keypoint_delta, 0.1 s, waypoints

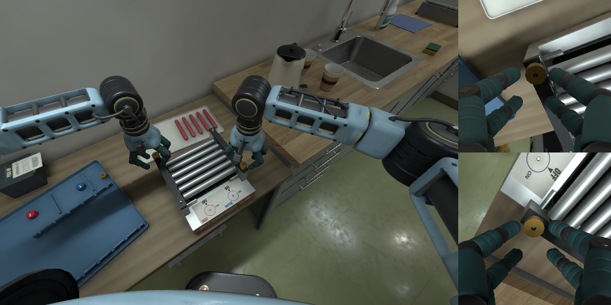R 47 482 325, 0 100 0, -94 0 34, 29, tips 18 -22 131, 19 22 131, -19 22 131, -19 -22 131. L -216 482 324, 0 100 0, 98 0 20, 29, tips 19 23 131, 19 -23 131, -19 -22 131, -19 22 131. Base. Camera 1345, 0 81 59, 100 0 0

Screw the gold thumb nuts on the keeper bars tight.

R482500497491501547509501451t500500500i500500500m500500500r500501500 L514500512466500533534500468t500500500i500500500m500500500r500500500 B500500500
